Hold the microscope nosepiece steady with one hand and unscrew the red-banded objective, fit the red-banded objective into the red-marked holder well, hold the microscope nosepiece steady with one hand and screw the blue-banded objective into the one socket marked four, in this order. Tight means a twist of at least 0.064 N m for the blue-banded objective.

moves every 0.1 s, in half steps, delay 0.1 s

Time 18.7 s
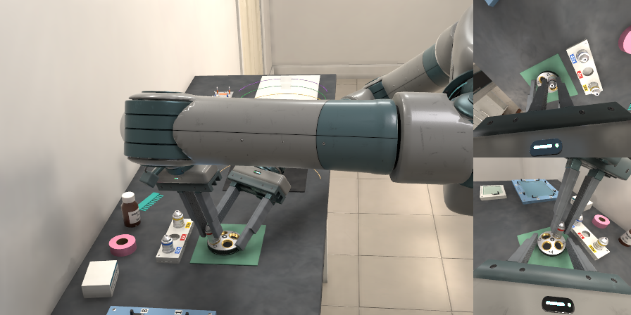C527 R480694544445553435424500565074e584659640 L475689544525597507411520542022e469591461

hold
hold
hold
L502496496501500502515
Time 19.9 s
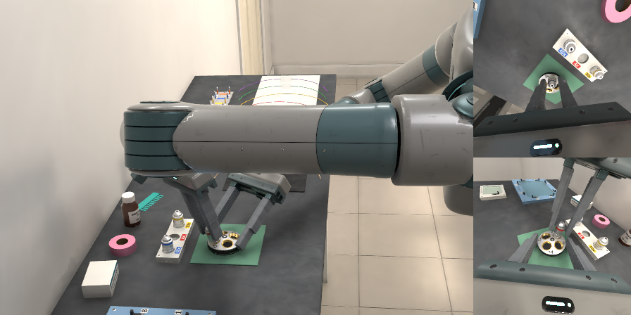C527 R480694544445553436424500565074e584659640 L475689544525597507447507584031e469594459

L502500499536640511500
L502500499538642510500
L502498499538640510500e500526497
L502498499536642511500
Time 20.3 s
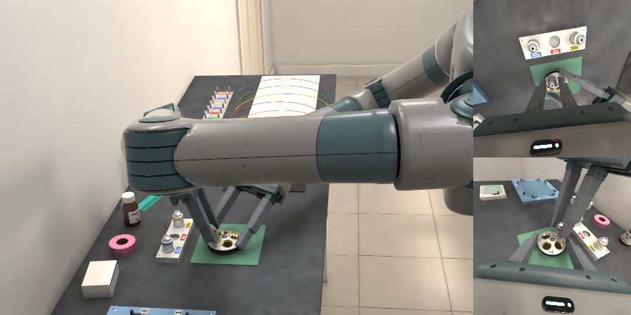C527 R480694544445553436424500565074e584659640 L475689544525596507526486596031e469599458

L502498499537640513500
L503500497536642511500
L502500496538640510500
L502498499538642510500
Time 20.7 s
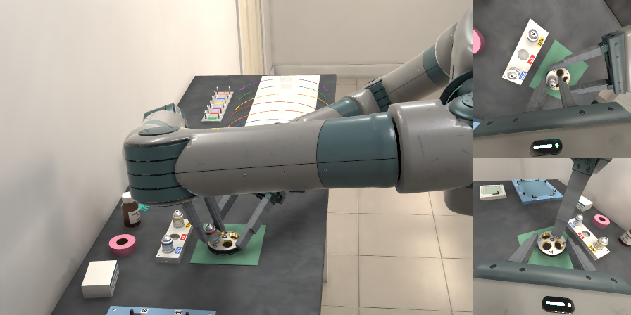C527 R480694544445553436424500565074e584659640 L475689544525597507587475541031e469603457

L502498499538640510500e502516499
L502498499536642511500
L502496499536640511500
L502498499536642511500
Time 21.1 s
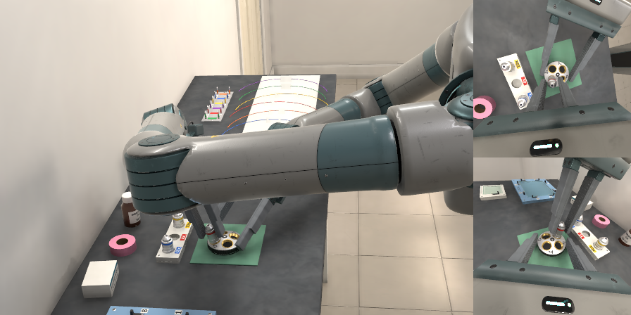C527 R480694544445553436424500565074e584658640 L475689544525597507589480459031e469606456

L502500499536642511500
L502498499538642510500
L502498499536640511500
L503498497536640511500
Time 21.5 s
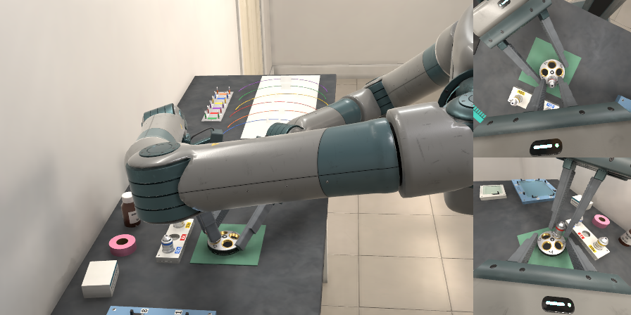C527 R480694544445553436424500565074e584658640 L475689544525597507530499404031e469609456

L503498497536642511500e503514503
L502498499536642511500
L502498499536642511493
L502500499529612509500
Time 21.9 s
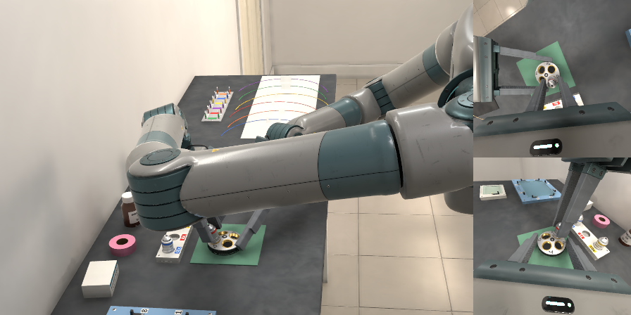C527 R480694544445553436424500565074e584658640 L475689544525597507441521422024e469612455

L502500499518568506493
hold
hold
L502496499493472498500
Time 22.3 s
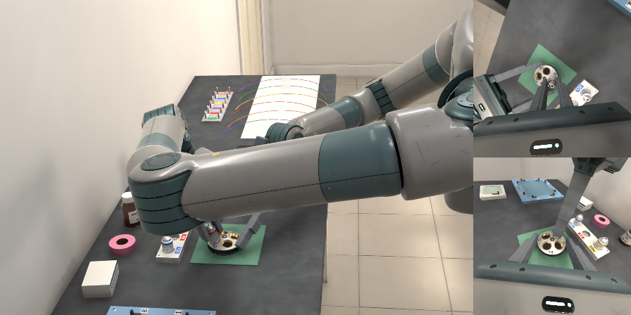C527 R480694544445553436424500565074e584658640 L475689544525597507421525444022e470613455

L502496499482428494493e498490504
L500496497471386491500
L500496497465366490500
L500496497464360489500
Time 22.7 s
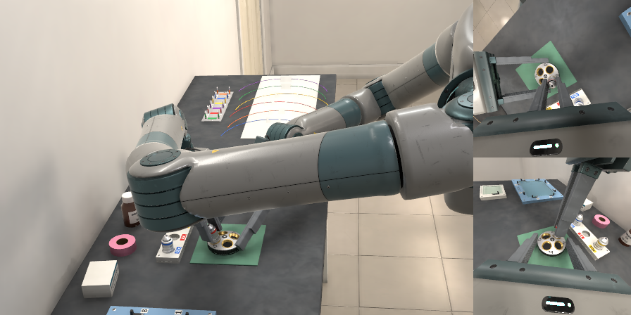C527 R480694544445553436424500565074e584658640 L475689544525597507452519414022e469612455

L500496497464360489500
L502496499464360489500e498482504
L500496497464358489500
L502496499462358490500
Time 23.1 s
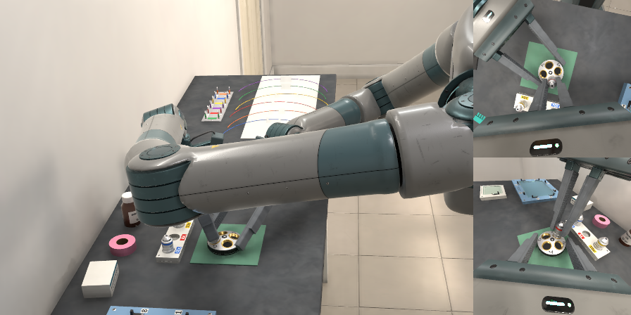C527 R480694544445553435424500565074e584658640 L475689544525596507531499405022e469610455

L502496499462358490500
L502496499464360489500
L502496499464358489500
L500494497464358489500
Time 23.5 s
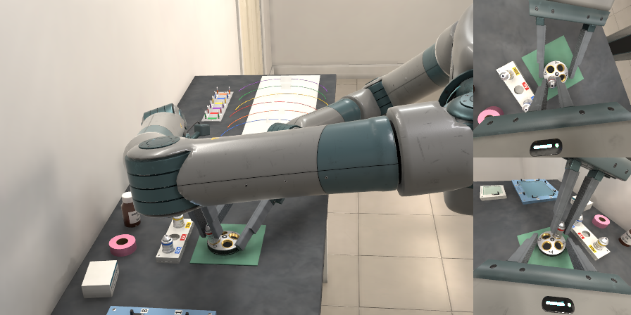C527 R480694544445553435424500565074e584659640 L475689544525597507590479461022e469607456

L500494497462358490500
L500494497462360490500e499474508
L502496499464360489500
L503496497464358489500
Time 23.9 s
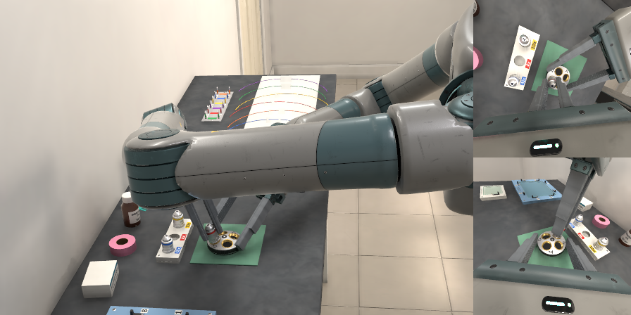C527 R480694544445553435424500565074e584658640 L475689544525597507586474543022e469604457

L503496497464358489500
L500494497462358490500
L502496499464358489500
L502494499464358489500
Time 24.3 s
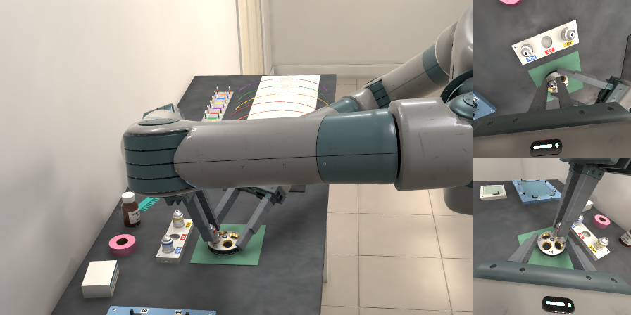C527 R480694544445553435424500565074e584658640 L475689544525597507524487596022e469600457

L502496499464360489500e500472513
L502494499464360489500
L502494499464360489500
L502496499464358489500
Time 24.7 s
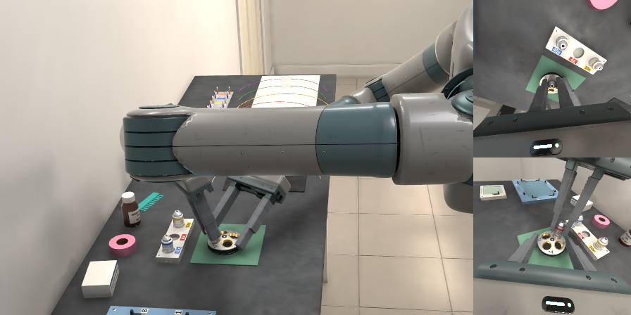C527 R480694544445553435424500565074e584658640 L475689544525597507445508583022e469595459

L502496499468378491500
L502494499479422494500
hold
hold
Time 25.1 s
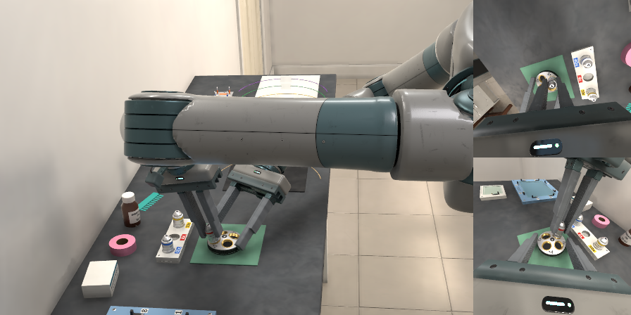C527 R480694544445553435424500565074e584658640 L475689544525597507408522532022e469591461

L500496497500498500500
hold
L500496497500500500515
L502496499500500500509
hold
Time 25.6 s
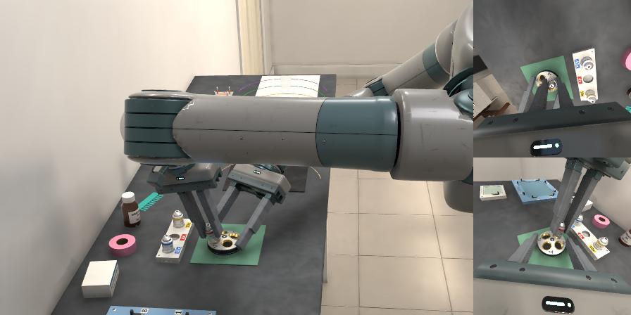C527 R480694544445553436424500565074e584658640 L475689544525597507407522530037e469590461

hold
L503498497503504500500
L502500496511542504500
L502500496524586506500
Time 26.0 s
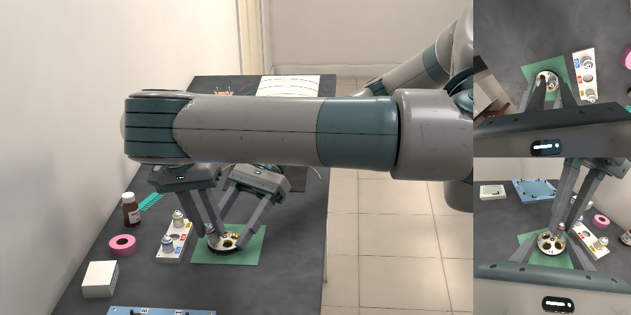C527 R480694544445553436424500565074e584658640 L475688544525597507408522532031e469590461

L502500499532622509500
L502500499535636510500
L502498499536640511500
L503500497536640511500
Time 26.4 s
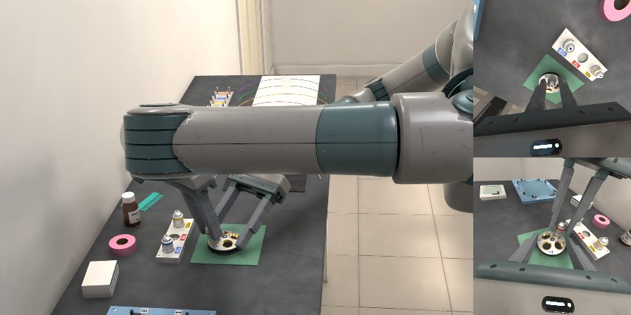C527 R480694544445553436424500565074e584658640 L475689544525596507448507585031e469595459

L503500497536640511500
L503500497538642510500e500526497
L502500499538642510500
L502498499539642511500
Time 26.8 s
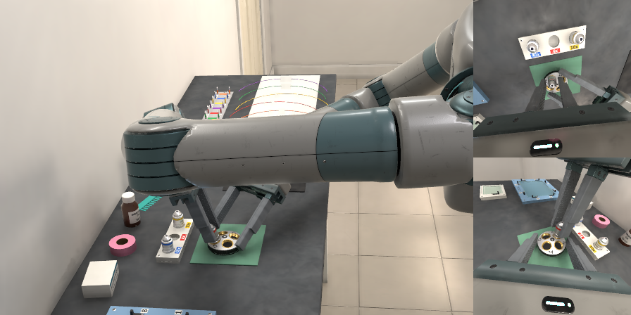C527 R480694544445553436424500565074e584658640 L475689544525597507528486595031e469600458

L502498499539640511500
L503498497536640511500
L500498497536640511500
L502498499536642511500
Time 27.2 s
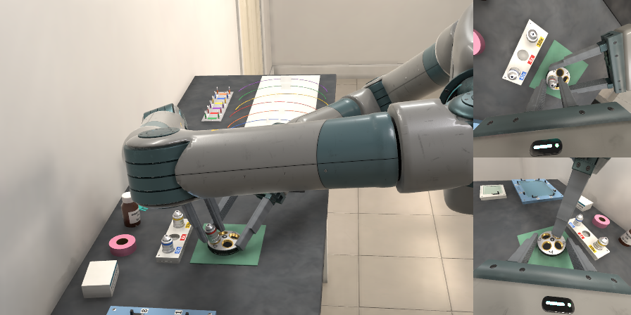C527 R480694544445553436424500565074e584658640 L475689544525597507588474540031e469604456

L502498499536642511500e501516502
L502498499538642510500
L502498499538642510500
L502500499538642510500
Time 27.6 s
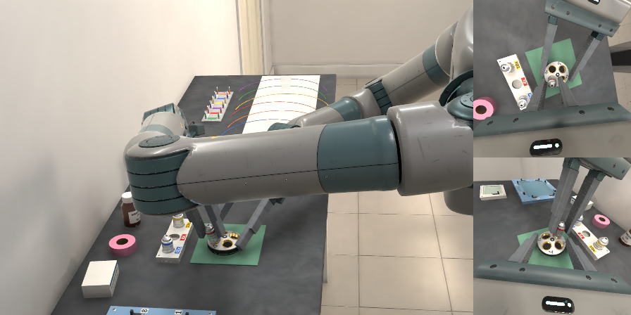C527 R480694544445553436424500565074e584659640 L475689544525596507583482448031e469607456

L502500499536642511500
L502498499536640511500
L503498497536640511500e503512503
L503498497536640511500
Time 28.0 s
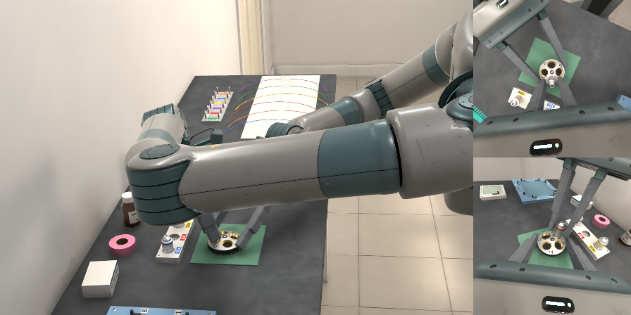C527 R480694544445553436424500565074e584659640 L475689544525597507528500404031e469610455

L502498499536642511500
L502498499536642511500
L502498499538640510493
L502500499528608508500
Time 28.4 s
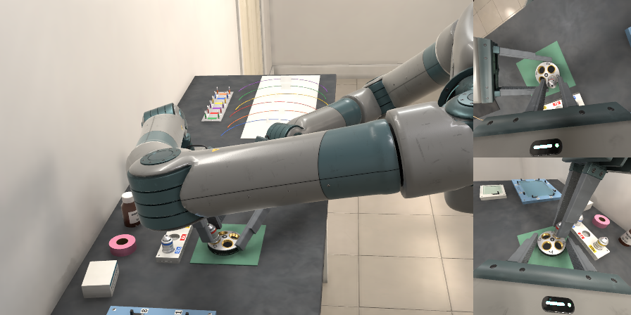C527 R480694544445553436424500565074e584658640 L475689544525597507448519416031e469612455

L502498499518564506493
L502498499
L502498499501506502500
L502496499492468499500
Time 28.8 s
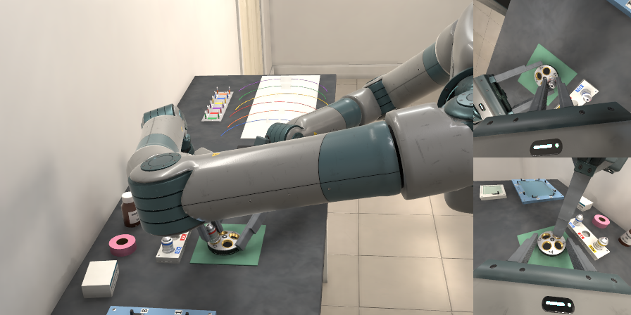C527 R480694544445553436424500565074e584658640 L475689544525596507421525444022e470613455

L502496499479422494493e498488504
L500496497471384491500
L500496497465366490500
L500496497465360490500
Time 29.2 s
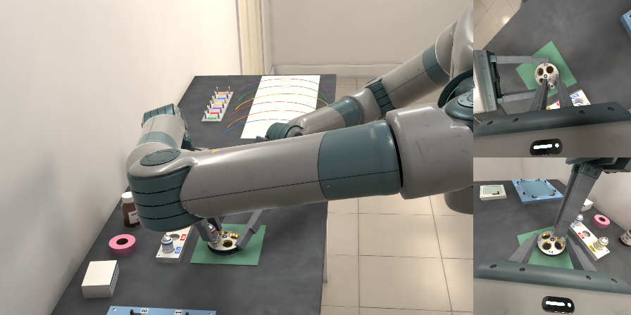C527 R480694544445553436424500565074e584658640 L475689544525596507454519413022e469612455

L500496497462358490500
L502496499464358489500
L502496499464358489500e498482507
L502496499464360489500
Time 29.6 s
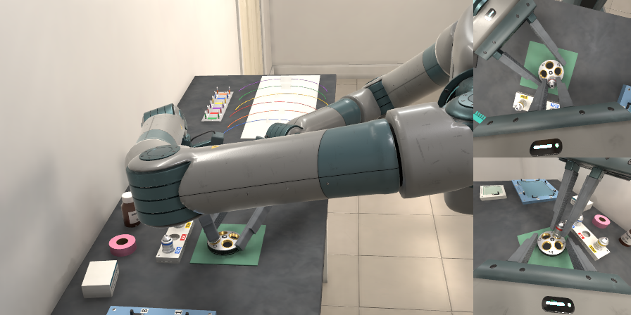C527 R480694544445553435424500565074e584658640 L475689544525597507534498406022e469610455

L500496497464360489500
L500496497464358489500
L500494497462358490500
L500494497462358490500
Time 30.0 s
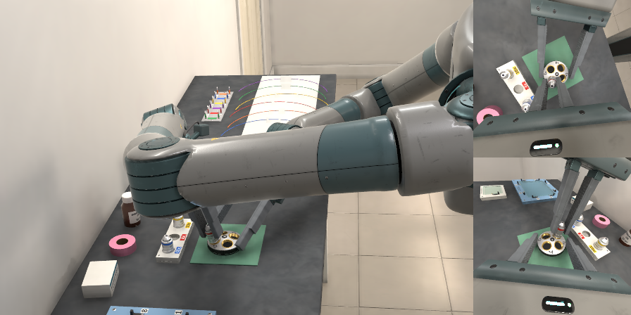C527 R480694544445553435424500565074e584658640 L475689544525597507594478473022e469606456

L502496499464358489500
L502496499464358489500e500478506
L502496499464360489500
L502494499464360489500
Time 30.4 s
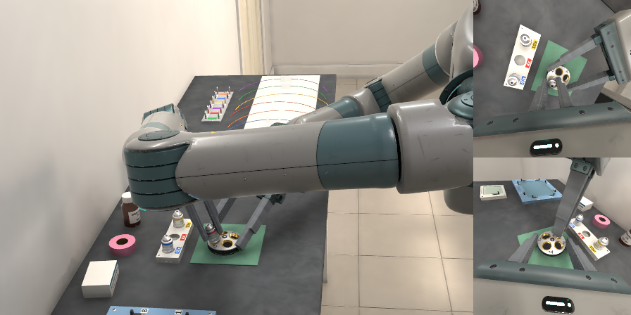C527 R480694544445553435424500565074e584658640 L475689544525597507585474545022e469604456

L503496497464358489500
L502494499464358489500
L502494499464358489500
L502496499464358489500e500472513
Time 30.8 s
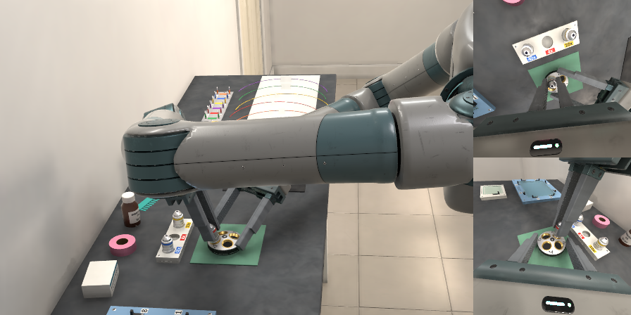C527 R480694544445553435424500565074e584658640 L475689544525597507522487597022e469600457

L502494499464358489500
L502494499464358489500
L503496497464360489500
L502496499464360489500
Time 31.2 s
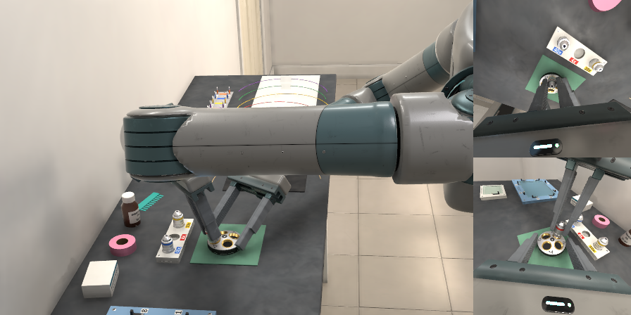C527 R480694544445553435424500565074e584658640 L475689544525597507443509582022e469595459

L502496499471384491500
L500494497482426494500
hold
hold
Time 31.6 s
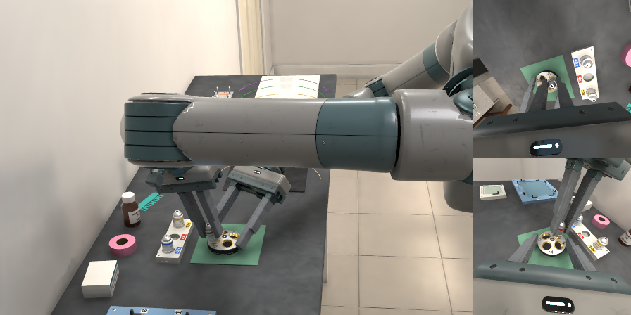C527 R480694544445553435424500565074e584658640 L475689544525597507408522531022e469591460

L502496499
L502496499
L502496499500500500514
L502496499500500500509
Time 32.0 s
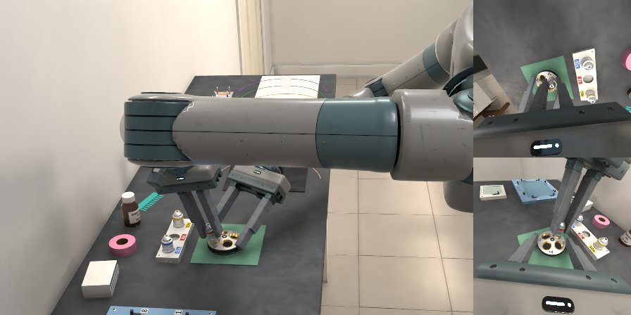C527 R480694544445553435424500565074e584658640 L475689544525597507407522530023e469591460

hold
hold
L503500497503508500500
L503498497511546504500
L503498497524590506500
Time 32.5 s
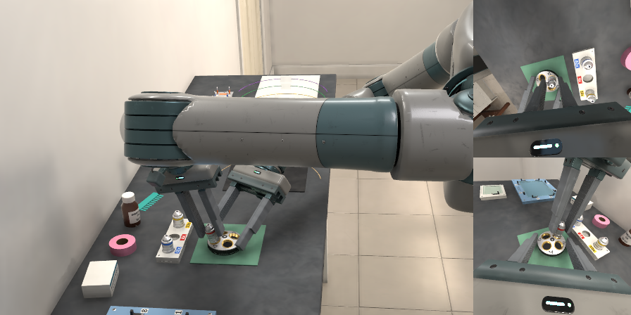C527 R480694544445553436424500565074e584658640 L475689544525597507408522531031e469591461

L502500499532624509500
L500500497536636511500
L500500497537640513500
L503500497539640511500e499526496
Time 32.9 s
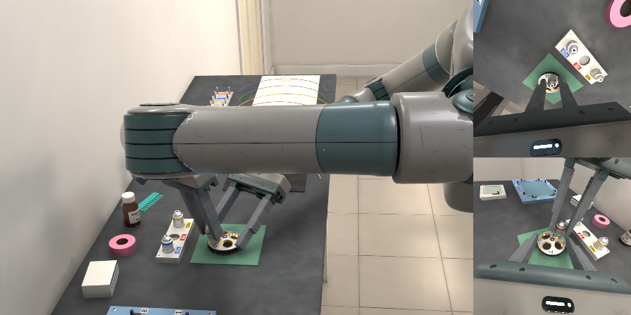C527 R480694544445553436424500565074e584658640 L475689544525597507441510581031e469595459

L502500499538642510500
L502500499536642511500
L502498499536642511500
L502498499536640511500
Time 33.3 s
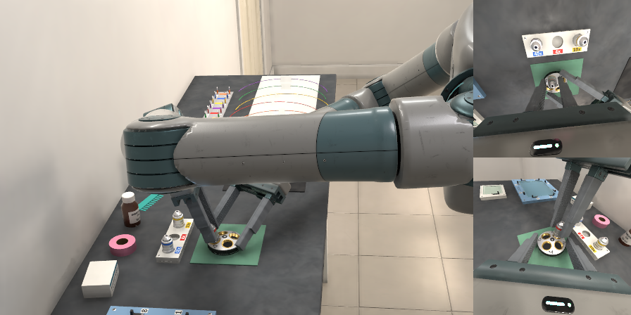C527 R480694544445553436424500565074e584658640 L475689544525596507520488597031e469599458

L503498497538640510500
L502500499538640510500
L502498499538642510500
L502498499536642511500
